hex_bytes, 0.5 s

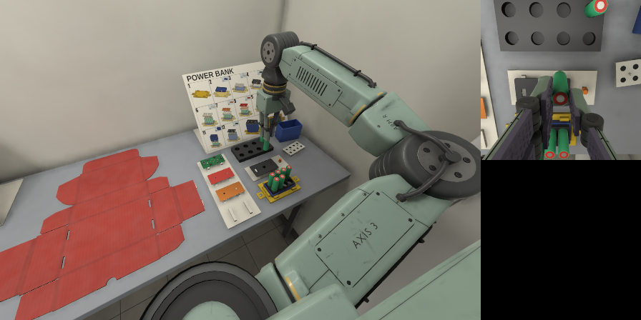R 95 355 475, 1 100 1, 89 -1 46, 16. Base. Head -22 46. Camera 489, 0 72 70, 100 0 0

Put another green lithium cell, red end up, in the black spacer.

27279A690800800800E95800800800800800
